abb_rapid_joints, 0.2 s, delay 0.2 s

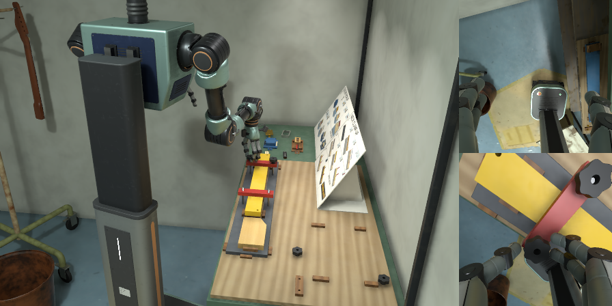R joints 16 -4 79 -4 -95 127, 506 -213 115, -1 0 -100, -59 -81 0, 37, tips 0 -27 146, 12 28 147, -12 26 147. L joints 38 -7 76 -6 -114 92, 594 181 288, 0 0 -100, 0 -100 0, 126, tips 0 75 145, 12 -74 147, -12 -74 147. Torso joints 901. Base. Camera -1102 -833 936, 83 37 -42, 41 -91 0
T_ROB_R: MoveAbsJ [15.7,-3.7,79.3,-3.6,-95.0,126.8], vmax, fine, tool0;
T_ROB_R: g_MoveTo 37.4;
T_ROB_R: Set_thumb [0.0,-27.5,145.6];
T_ROB_R: Set_index [11.5,27.6,147.3];
T_ROB_R: Set_middle [-11.5,26.5,147.0];
T_ROB_L: MoveAbsJ [37.9,-7.4,76.4,-6.4,-114.2,91.8], vmax, fine, tool0;
T_ROB_L: g_MoveTo 126.1;
T_ROB_L: Set_thumb [0.0,75.1,145.5];
T_ROB_L: Set_index [11.5,-74.1,146.5];
T_ROB_L: Set_middle [-11.5,-74.1,146.5];
Set_torso [901.4];
Set_base [0.0,0.0,0.0];

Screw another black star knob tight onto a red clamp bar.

T_ROB_R: MoveAbsJ [15.2,-4.0,79.8,-4.0,-94.9,73.5], vmax, fine, tool0;
T_ROB_R: g_MoveTo 41.2;
T_ROB_R: Set_thumb [0.0,-29.1,145.5];
T_ROB_R: Set_index [11.5,29.3,147.2];
T_ROB_R: Set_middle [-11.5,28.7,147.0];
T_ROB_L: MoveAbsJ [37.8,-7.4,76.5,-6.4,-114.2,91.8], vmax, fine, tool0;
